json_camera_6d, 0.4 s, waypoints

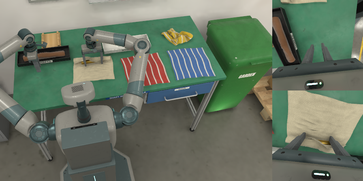R -301 -195 1783, -4 60 80, -97 17 -18, 104. L -618 -144 1598, -5 60 80, 24 78 -58, 32. Base. Camera 2195, 5 -60 -80
{"right": {"position": [-0.301, -0.195, 1.783], "rotation": [0.244, 0.781, -0.576, -0.969, 0.169, -0.182], "gripper": 0.104}, "left": {"position": [-0.618, -0.144, 1.598], "rotation": [0.971, -0.162, 0.176, 0.235, 0.783, -0.575], "gripper": 0.032}, "base": [0.000, 0.000, 0.000]}

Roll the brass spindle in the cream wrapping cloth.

{"right": {"position": [-0.295, -0.187, 1.768], "rotation": [0.243, 0.781, -0.576, -0.969, 0.168, -0.182], "gripper": 0.104}, "left": {"position": [-0.618, -0.144, 1.598], "rotation": [0.971, -0.162, 0.176, 0.235, 0.783, -0.575], "gripper": 0.032}, "base": [0.000, 0.000, 0.000]}
